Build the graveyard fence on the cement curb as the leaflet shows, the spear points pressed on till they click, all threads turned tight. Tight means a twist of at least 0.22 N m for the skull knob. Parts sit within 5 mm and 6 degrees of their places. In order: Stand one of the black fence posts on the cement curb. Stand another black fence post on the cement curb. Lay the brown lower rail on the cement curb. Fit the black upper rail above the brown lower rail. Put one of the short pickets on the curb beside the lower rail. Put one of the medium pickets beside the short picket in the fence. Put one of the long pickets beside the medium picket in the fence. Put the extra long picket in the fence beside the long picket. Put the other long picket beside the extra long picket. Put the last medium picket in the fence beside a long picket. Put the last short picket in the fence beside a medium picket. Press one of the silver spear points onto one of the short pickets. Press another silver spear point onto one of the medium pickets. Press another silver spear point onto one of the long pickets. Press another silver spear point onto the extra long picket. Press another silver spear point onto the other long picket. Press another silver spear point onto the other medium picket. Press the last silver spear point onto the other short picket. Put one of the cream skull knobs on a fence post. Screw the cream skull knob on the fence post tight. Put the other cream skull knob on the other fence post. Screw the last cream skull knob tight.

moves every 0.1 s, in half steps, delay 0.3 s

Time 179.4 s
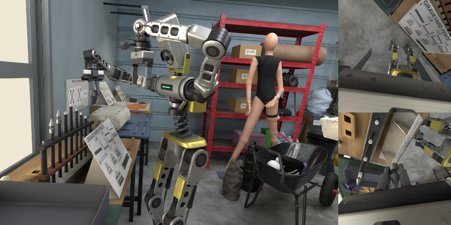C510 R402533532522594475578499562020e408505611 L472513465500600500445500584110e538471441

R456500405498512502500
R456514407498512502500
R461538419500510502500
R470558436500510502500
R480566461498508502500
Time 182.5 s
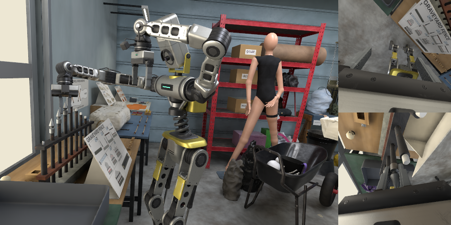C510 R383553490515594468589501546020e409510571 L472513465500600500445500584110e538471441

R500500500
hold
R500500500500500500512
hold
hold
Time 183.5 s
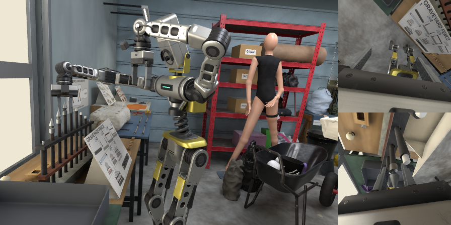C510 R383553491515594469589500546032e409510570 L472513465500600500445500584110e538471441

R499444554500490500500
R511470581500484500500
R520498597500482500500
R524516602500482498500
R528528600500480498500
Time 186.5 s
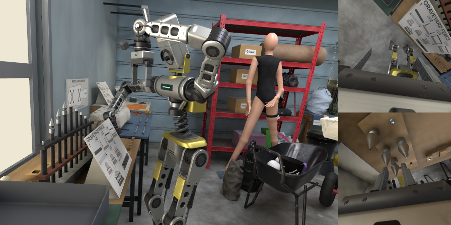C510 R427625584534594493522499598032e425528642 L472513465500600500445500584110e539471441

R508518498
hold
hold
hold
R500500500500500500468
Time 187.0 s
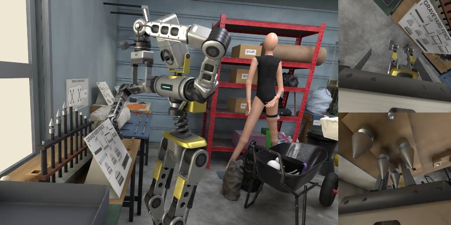C510 R430633583534594493522499598032e423533639 L472513465500600500445500584110e538471441

hold
hold
hold
R500488500
R498464500
R500442500
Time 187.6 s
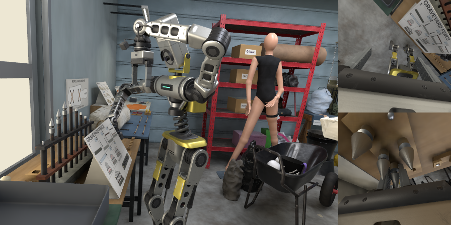C510 R430633583534594493522499598020e423533639 L472513465500600500445500584110e538471441

R506426502500502500500
R512414505500504500500
R518406507500508500500
R520400503500512500500
R518398497500514498500
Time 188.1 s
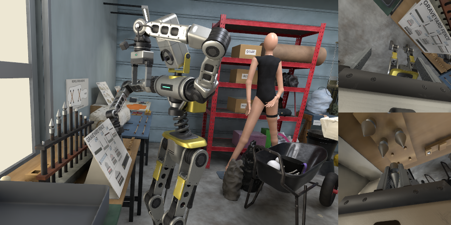C510 R430619584533594492523500597020e427527644 L472513465500600500445500584110e538471441

R513398491500514498500
R507398482500514498500
R502400472500516498500
R496402466500516498500
R491406457500516498500
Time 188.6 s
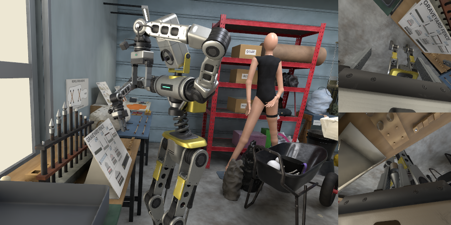C510 R434591583532594488534500594020e437518654 L472513465500600500445500584110e538471441

R485408451500518500500
R477412445500520500500
R474416440498520498500
R470422434498520498500e443486444 Le498500500
R464426430500520500500
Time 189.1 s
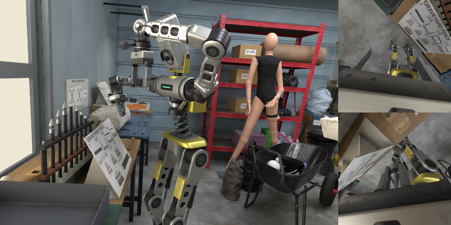C510 R432565572529594484549500587020e435517652 L472513465500600500445500584110e538471441

R460430427500520500500
R460436425500520500500
R457442423498520500500
R453448421498520500500
R449454421500520500500
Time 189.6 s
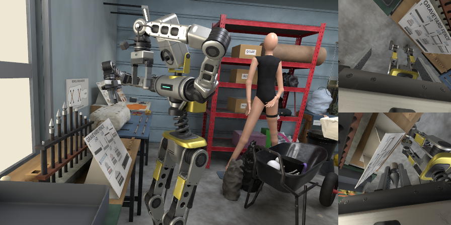C510 R423544554526594478565499576020e419513636 L472513465500600500445500584110e538471441

R445460421500518502500
R443466418498518502500
R441472418498518500500
R437482418500518500500
R433494418500518502500
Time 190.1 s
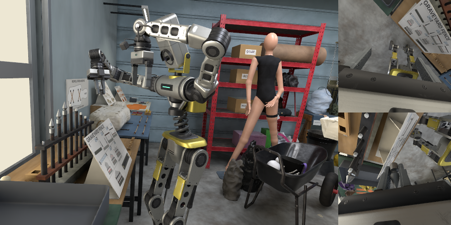C510 R409531532522594474577499563020e409507614 L472513465500600500445500584110e538471441

R432506424498516502500
R434518434498514502500
R443530448500512502500
R458540465500508502500
R473542482
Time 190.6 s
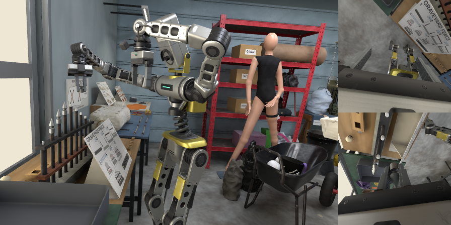C510 R392529510518594470587499550020e407503591 L472513465500600500445500584110e538471441

R488542495
R498532500
R500516502
R500504500500502500500
R500500500
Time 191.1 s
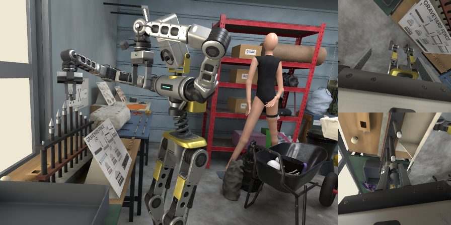C510 R384539503516594470589499546020e407506581 L472513465500600500445500584110e538471441

hold
R500502500
R500506500
R500512500500502500500
R500512500
R500512500
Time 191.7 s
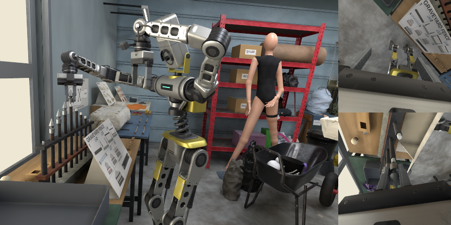C510 R384540503516594469589500545020e407507582 L472513465500600500445500584110e538471441

R500510500
R500510500
R500510500
R500512500
R500510500
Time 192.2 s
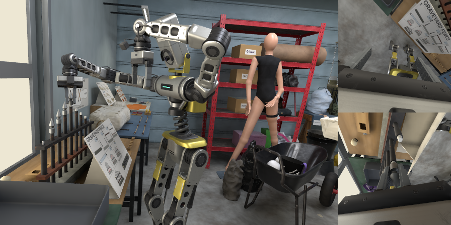C510 R384543503516594469590500544020e407508583 L472513465500600500445500584110e538471441

R500510500
R500514500
R498516502
R498520502
R498524502
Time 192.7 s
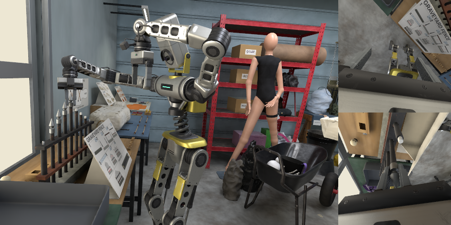C510 R384545503515594469590500544020e406509583 L472513465500600500445500584110e538471441

R498502500502500500500
hold
hold
hold
hold
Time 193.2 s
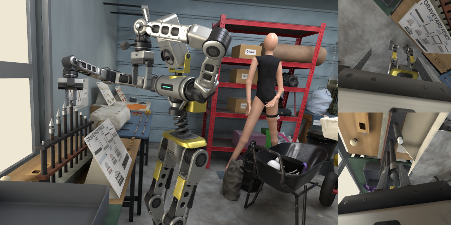C510 R384545503515594469590500544020e406510584 L472513465500600500445500584110e538471441

hold
R500500502500500500512
hold
hold
hold
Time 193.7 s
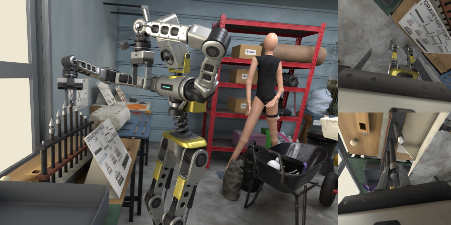C510 R384545503515594469590500544020e406510583 L472513465500600500445500584110e538471441

R498486504
R493464512
R493446522500496502500
R494438530500490504500
R499450542500482506500
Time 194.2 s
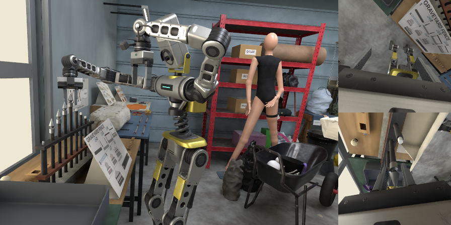C510 R384543504515594469590500545032e406509584 L472513465500600500445500584110e538471441

R510470559499472510500
R520490569499466512500
R526504572499466514500
R526514568499466512500
R526518564499466512500
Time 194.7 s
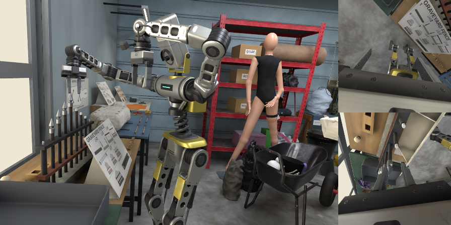C510 R384531516514595471580506559032e407504591 L472513465500600500445500584110e538471441

R526520562499466512500
R526524562499466512500
R524526560499466512500
R523526557499466512500
R523526555499464512500
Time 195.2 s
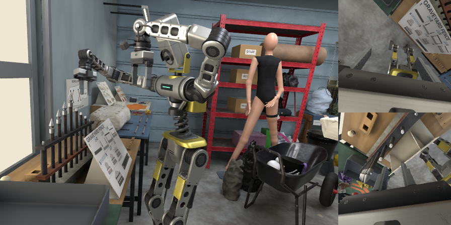C510 R391535534511596474556516581032e408508610 L472513465500600500445500584110e538471441

R525528554499464512500
R525530554499466512500
R523530551499466514500
R521532549499466514500
R521534547499466512500
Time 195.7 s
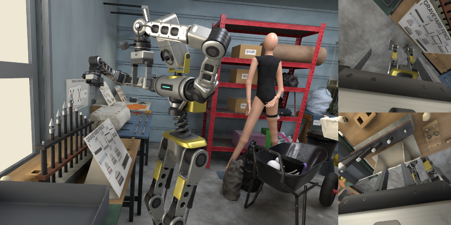C510 R398543550507597475523522595032e414513627 L472513465500600500445500584110e538471441

R523534549499466512500
R523534547499466512500
R521536545499466512500
R521540545499466512500
R521540543497466514500
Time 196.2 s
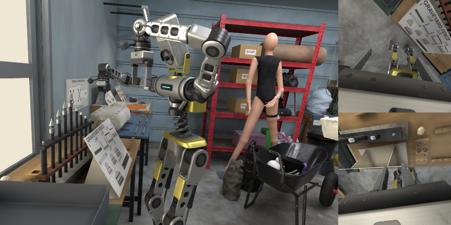C510 R404552564503597476489524596032e424516642 L472513465500600500445500584110e538471441

R521542543497466514500
R522544541499466512500
R520546539499466512500
R520548539499466514500
R520550537499466514500e553494525
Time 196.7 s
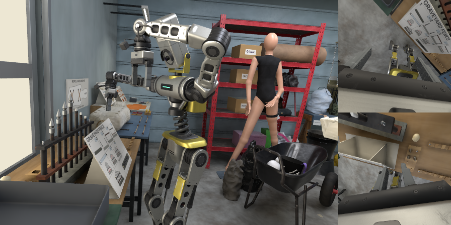C510 R410563576498597474455522587032e438516655 L472513465500600500445500584110e538471441

R518554535499466512500e549498523
R518558531497466512500
R518562529499466514500
R517566525499464514500
R513572521499464512500
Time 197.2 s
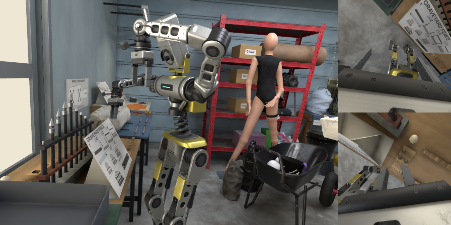C510 R415577586495596472428516567032e453514662 L472513465500600500445500584110e538471441

R509578515499466514500
R508584504499466514500
R506592492499466512500
R499594482497474510500
R495592476498486506500
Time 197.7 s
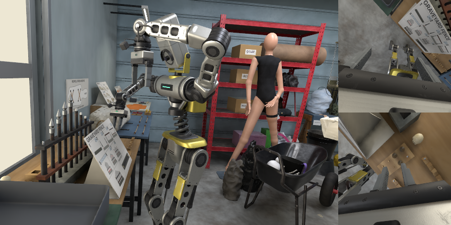C510 R419597592493595469408506539032e456511664 L472513465500600500445500584110e538471441

R494582474500494504500
R495568476
R495554480
R495544484500500500500
R497536488
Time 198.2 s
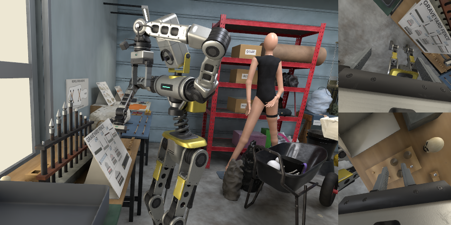C510 R418622586492594466402500522032e439519655 L472513465500600500445500584110e538471441

R496528492
R498518494
R500508496
R500502500
hold
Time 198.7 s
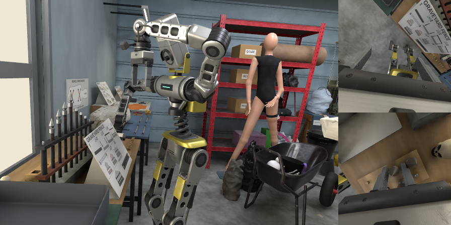C510 R417633582492594466402500522032e430526648 L472513465500600500445500584110e538471441

hold
R500500500500500500468
hold
hold
hold
R500486500
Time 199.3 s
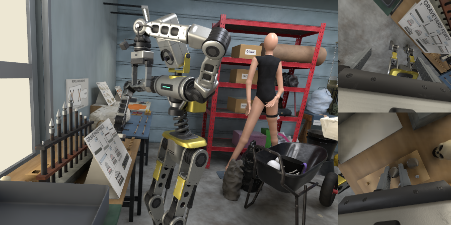C510 R417633582492594466402500522021e430527647 L472513465500600500445500584110e538471441

R500464500
R500442500
R500426500500498500500
R498414498500496500500
R498404494500494500500
R497400490500490500500e544478529
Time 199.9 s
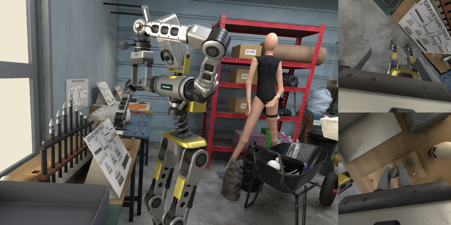C510 R417626582492594466402500522020e433523651 L472513465500600500445500584110e538471441

R495400488500488500500e537488522
R493400484500488498500e525494514
R489400477500488498500e512498507
R486402473500488500500e494504498
R484404469500486500500
